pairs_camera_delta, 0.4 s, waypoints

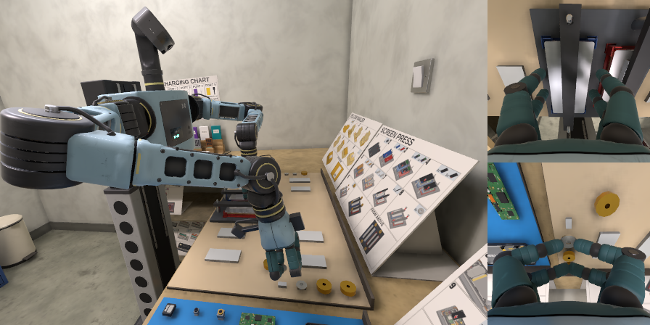R 99 222 462, 34 91 23, 19 -31 93, 11, tips 19 -14 109, 19 14 109, -19 6 107, -19 -6 107. L 32 103 849, 9 95 30, -20 31 -93, 73, tips 19 48 135, 19 -42 136, -19 -42 136, -19 42 135. Base. Camera 410, -9 -95 -29

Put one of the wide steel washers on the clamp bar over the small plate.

R: grip=-11 thumb thumb_x=+0 thumb_y=+5 thumb_z=-3 index index_x=+0 index_y=-8 index_z=-5 middle middle_x=+0 middle_y=-3 middle_z=-3 ring ring_x=+0 ring_y=+3 ring_z=-3 | L: position x=+0 y=+0 z=+0 grip=+38 thumb thumb_x=+0 thumb_y=+18 thumb_z=-4 index index_x=+0 index_y=-24 index_z=-4 middle middle_x=+0 middle_y=-24 middle_z=-4 ring ring_x=+0 ring_y=+25 ring_z=-4
